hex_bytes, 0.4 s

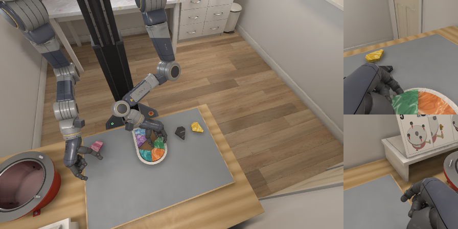R -284 659 165, 56 79 -27, -44 0 -90, 48, tips 15 4 125, 15 89 126, 6 43 74, -10 40 66, -21 39 59. L -31 721 298, 23 85 -48, -96 10 -28, 28, tips 15 -14 125, 14 -71 126, 7 -44 67, -10 -41 60, -22 -40 54. Base. Camera 763, 3 85 53, 100 -4 0

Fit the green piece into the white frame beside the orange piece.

80080080080080080080A800800800800800800800800800800800800800800800800800800800800800AD97FE85E8057FB79A80E800800800800800800800800800800800800
